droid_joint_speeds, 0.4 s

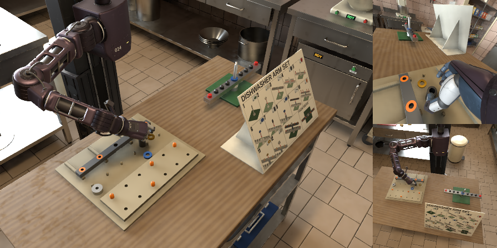R joints 90 83 -106 99 133 -48 -30, 421 -290 71, -22 42 -88, 85 53 4, 27, tips 13 12 91, 13 67 91, 5 36 62, -8 34 56, -18 33 50. Torso joints 671. Base. Camera 987 -953 913, -36 64 -68, 86 51 1

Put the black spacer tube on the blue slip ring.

[-0.01, -0.01, 0.00, -0.01, 0.00, 0.01, 0.00, 0.66, 0.000, 0.000, 0.000, 0.000, 0.000, 0.000, 0.000, 0.000, 0.000, 0.000, 0.000, 0.000, 0.000, 0.000, 0.000, 0.000, 0.000, 0.000, 0.000]
